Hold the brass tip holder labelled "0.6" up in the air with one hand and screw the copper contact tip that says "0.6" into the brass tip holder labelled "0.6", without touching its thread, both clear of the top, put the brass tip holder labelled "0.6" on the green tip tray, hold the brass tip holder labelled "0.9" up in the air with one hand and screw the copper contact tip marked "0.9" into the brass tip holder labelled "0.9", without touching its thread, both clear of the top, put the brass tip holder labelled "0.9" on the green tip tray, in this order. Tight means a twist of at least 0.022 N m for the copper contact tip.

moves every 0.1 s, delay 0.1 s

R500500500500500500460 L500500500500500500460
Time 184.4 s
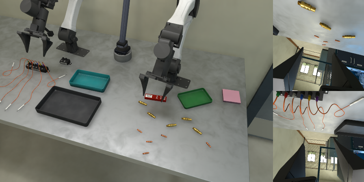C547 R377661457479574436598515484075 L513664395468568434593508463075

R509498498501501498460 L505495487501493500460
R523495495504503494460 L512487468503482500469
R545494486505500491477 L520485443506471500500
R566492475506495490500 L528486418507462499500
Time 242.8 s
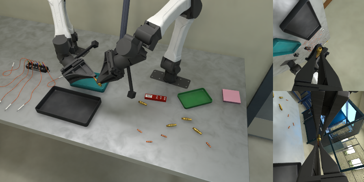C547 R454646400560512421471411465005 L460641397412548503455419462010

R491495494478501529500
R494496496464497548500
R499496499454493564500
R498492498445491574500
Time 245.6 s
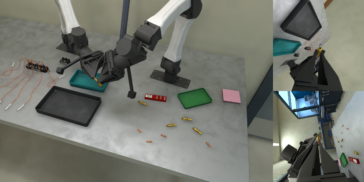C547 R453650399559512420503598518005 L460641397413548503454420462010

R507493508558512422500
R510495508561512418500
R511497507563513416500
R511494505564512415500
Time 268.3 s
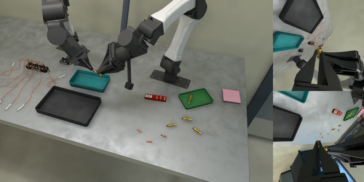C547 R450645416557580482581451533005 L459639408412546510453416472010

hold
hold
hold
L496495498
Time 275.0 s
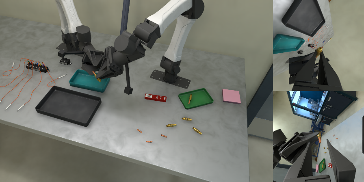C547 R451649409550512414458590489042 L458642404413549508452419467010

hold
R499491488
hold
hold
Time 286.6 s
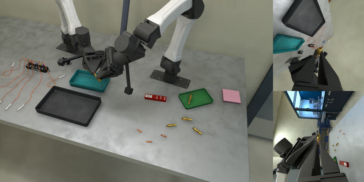C547 R452650406554509416489599503005 L458642404413549509452419466010

R508501507557508413504
R510497508559508410500
R512492509558507408500
R513488509558506407500
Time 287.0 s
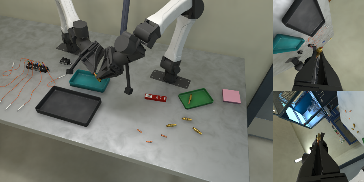C547 R452650407553509416553575541005 L458642404413549509452419466010

R514486506557505407500
R513484504556505407500
R512480502556505407500
R510478501555505407500
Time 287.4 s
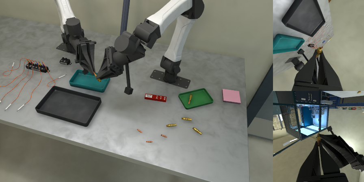C547 R453650408553508415585498553005 L458642404413549509452419466010

R506481500556506407500
R503485499556506407500
R500487498555507407500
R497487496554507409500
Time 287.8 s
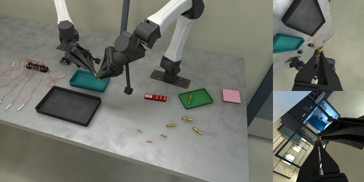C547 R453648408552510415558423527005 L458642404413548509452419466010

R495490496551508414500
R494494496546508422500
R497500497538507438500
R500505498529506454500
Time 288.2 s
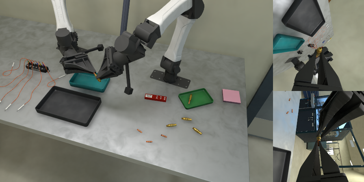C547 R452648407553510416496401486005 L458642404413548509452419466010

R501506499
hold
hold
R499501499493501512522
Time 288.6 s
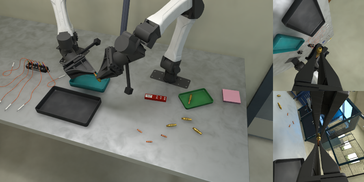C547 R453648406554510416468411469005 L458642404413548509452419466010

R499498498479499533500
R500499499467496553500
R500499500458494568500
R499495499451492578500
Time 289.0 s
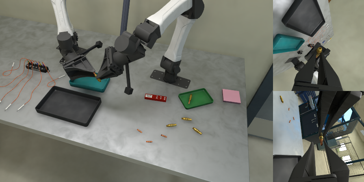C547 R453650407553511416485403478027 L458642404413548509452419466010

R496495498447492585500
R494499497445493589500
R493502497445493591500
R491507499446493593500
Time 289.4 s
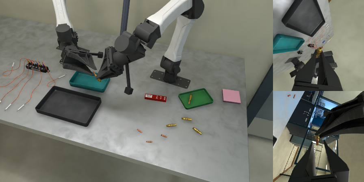C547 R453647407552507415546414521027 L458642404413548509452419466010

R488508499446494593500
R488501497444495593500
R488493495442495592500
R489495494443495592500
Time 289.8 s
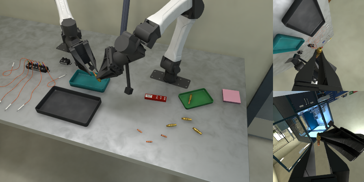C547 R453649408553507416584481551027 L458642404413548509452419466010

R490499493444495592500
R491499495444495592500
R494496495443494591500
R496496496443494590500
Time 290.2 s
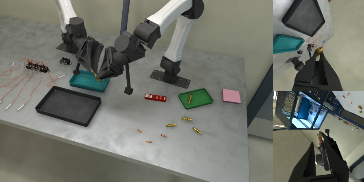C547 R452648407553507416565561546027 L458642404413548509452419466010

R498495497444493588500
R499494498446493583500
R499494499451492575500
R498497499461493560500
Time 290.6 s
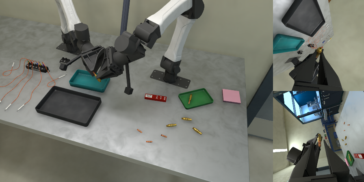C547 R452650406554509416503599513027 L458642404413548509452419466010

R498501500472495545500
R498501500
R498501500
hold
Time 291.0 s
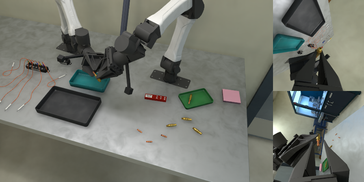C547 R451650405553510416464592489027 L458642404413548509452419466010

hold
R502500501506500488479
R505500501516501472500
R506503502529504454500
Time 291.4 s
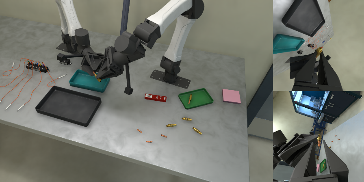C547 R451650405553510416462591486013 L458642404413548509452419466010

R506505503540506437500
R505505504549508425497
R506504506555508417500
R508501507558508413500
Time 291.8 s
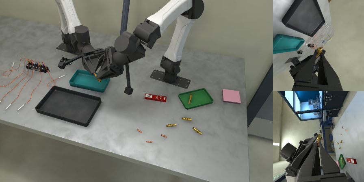C547 R452650406554508416504599513005 L458642404413549509452419466010

R510497508559507410504
R513492510559506408500
R514487509558506407500
R514485507557505407500
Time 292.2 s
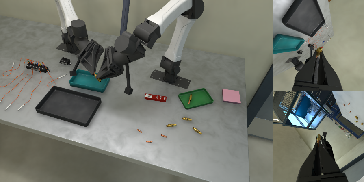C547 R452651407553509416566559548005 L458642404413548509452419466010

R514483504557505407500
R512479502556505407500
R510477501555505407500
R506480500556506407500
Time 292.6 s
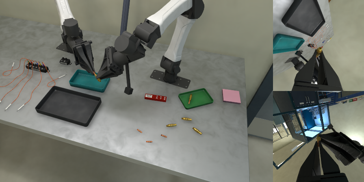C547 R453650408553508416583477550005 L458642404413548509452419466010

R503484499556507407500
R500485498555507408500
R497486496554508409500
R494489496550508414500
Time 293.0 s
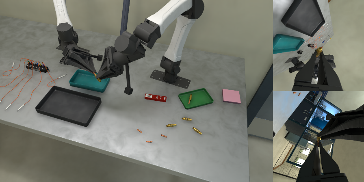C547 R453648407553510416543411517005 L458642404413548509452419466010

R493493495546508422500
R496499496537507438500
R499504498528506455500
R500506499519504470500
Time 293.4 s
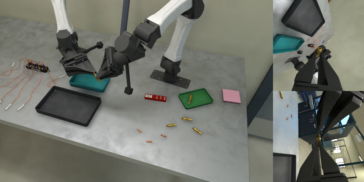C547 R453647406553509416483404479005 L458642404413548509452419466010

hold
hold
R497501498494501511522
R495497497481499531500
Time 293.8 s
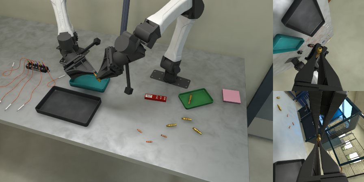C547 R453647406554509416466411469005 L458642404413548509452419466010

R497498498469497551500
R499498499459494566500
R498494498451493577500
R496496497446492585500
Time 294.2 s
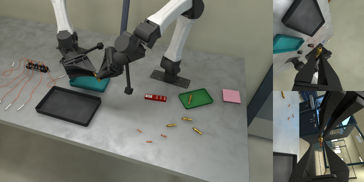C547 R453648407553510416497401487027 L458642404413548509452419466010

R494500497445493589500
R492503497445494592500
R492507499445493593500
R490508500446493593500
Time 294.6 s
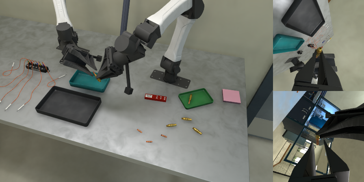C547 R453647407553507415559425530027 L458642404413548509452419466010

R488502497444494592500
R487495494442495592500
R488495493442495592500
R490499493443495592500
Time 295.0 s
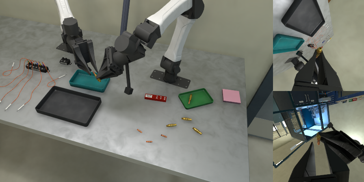C547 R453648407554507416584500554027 L458642404413548509452419466010

R492499495443495592500
R494496496442494591500
R497495496442494590500
R498495497442493589500
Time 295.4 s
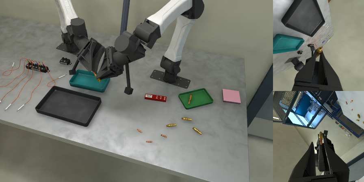C547 R452648406554508416552575541027 L458642404413548509452419466010

R498494498445493583500
R498495498450493576500
R498498499460494561500
R498501500471495545500
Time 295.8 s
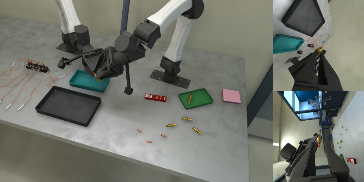C547 R451650405554510416489599504027 L458642404413548509452419466010

R498501500
hold
hold
hold
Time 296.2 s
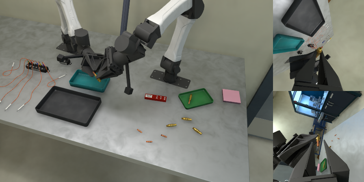C547 R451650405554510416461591486027 L458642404413548509452419466010

R502500501506501489479
R503499500517503473500
R505502502529505454500
R505504503541507438497
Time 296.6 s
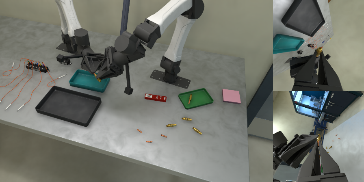C547 R451650405554509416467594489005 L458642404413548509452419466010

R505504504550508426500
R506503505555508418500
R508500507558508413504
R510496508559508410500
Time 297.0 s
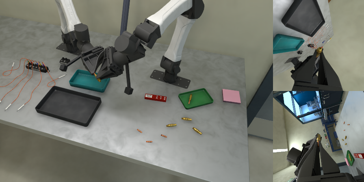C547 R452650406554509416520595523005 L458642404413548509452419466010

R513492509558507408500
R514487509558507407500
R514485507557506407500
R514483504557506407500
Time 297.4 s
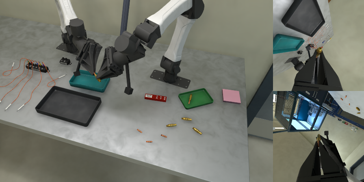C547 R452650407553509416575540552005 L458642404413548509452419466010

R512480502556505407500
R510477500556505407500
R506480500556506407500
R503484499557507407500
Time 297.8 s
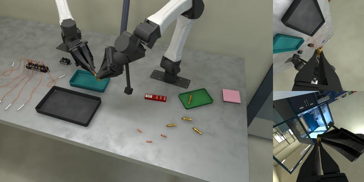C547 R453649407553509416578457545005 L458641404413548509452419466010

R500485498556508408500
R497486496554508409500
R495489496551509415500
R494493495546509423500
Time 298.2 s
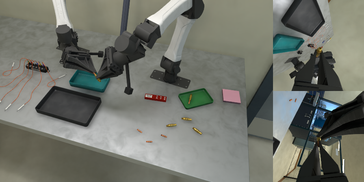C547 R453648407554510416527404506005 L458641404413548509452419466010

R496499496538508438500
R499504498529506455500
R500506499
R500506499512503482500
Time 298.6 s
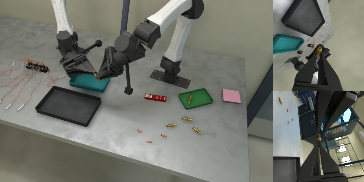C547 R453647406554510416476407473005 L458641404413548509452419466010

hold
hold
R497501497493502512522
R495498496481500530500
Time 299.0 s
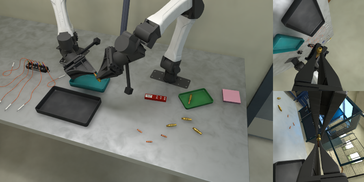C547 R453647406554510417466412468005 L458641404413548509452419466010

R497499498469498550500
R500499500459494565500
R500495499451492577500
R497495498446492584500
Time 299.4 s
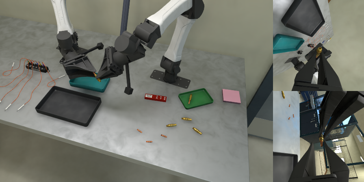C547 R453649406553510416496401485027 L458641404413548509452419466010

R494498496444493589500
R492502497444493592500
R491506498445493593500
R488507499446493594500
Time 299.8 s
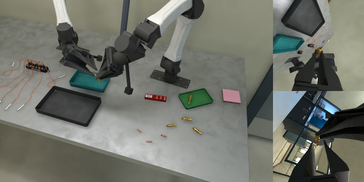C547 R453647407553507416558424530027 L458641404413548509452419466010

R488500496444494593500
R488493494442495592500
R490493492441494592500
R491496492442494592500
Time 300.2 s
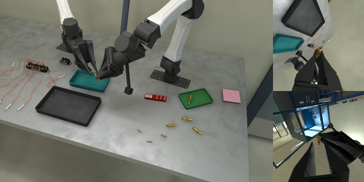C547 R453649407554508416584499554027 L458641404413548509452419466010

R493496493442494592500
R495495495442494591500
R497496496442494591500
R499496498443494589500
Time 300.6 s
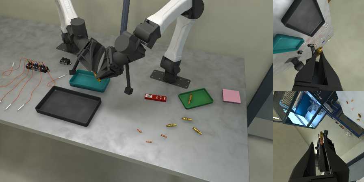C547 R453648406554507416553575541027 L458641404413548509452419466010

R499495499445493584500
R499496499450493576500
R498499499460493561500
R498503500471495545500
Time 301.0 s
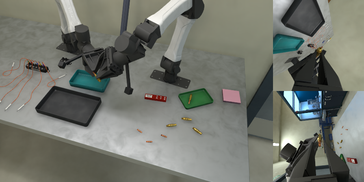C547 R452650405554510416489599505027 L458641404413548509452419466010

R498502500481496530500
R498501501
hold
hold
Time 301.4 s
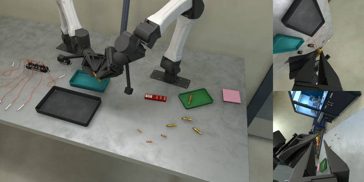C547 R452650405554511416461591487027 L458641404413548509452419466010

R501500501506501488479
R503499500516503472500
R505501502529505454500
R505503503540507437497
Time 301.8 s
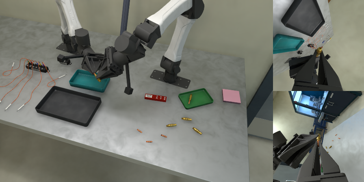C547 R452650405554510416467594489005 L458641404413548509452419466010

R505503504549508425500
R506502505555508417500
R508498507558508413504
R509495508559508410500
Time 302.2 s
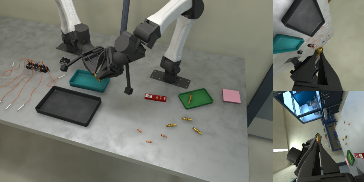C547 R452650406554509417521595523005 L458642404413548509452419466010

R512490509559507409500
R513486508558506408500
R513484506557506407500
R513482503556506407500
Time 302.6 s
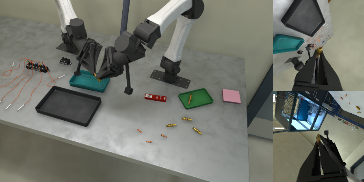C547 R453650406554509416575540552005 L458641404413548509452419466010

R511479501556505407500
R508477499555505407500
R505481498556506407500
R502485498556507407500
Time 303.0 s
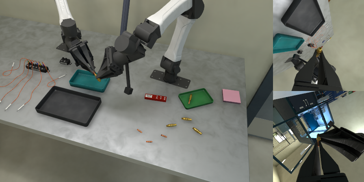C547 R453649407553509416578456545005 L458641404413548509452419466010

R499487497555508408500
R496487495554508410500
R494490495550509415500
R493494495546508423500
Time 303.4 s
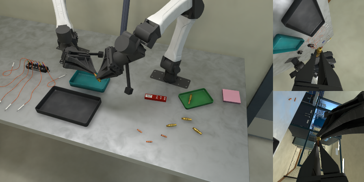C547 R453648406553510416527404506005 L458641404413548509452419466010

R496500496538508439500
R499504498529506455500
R500506498
hold
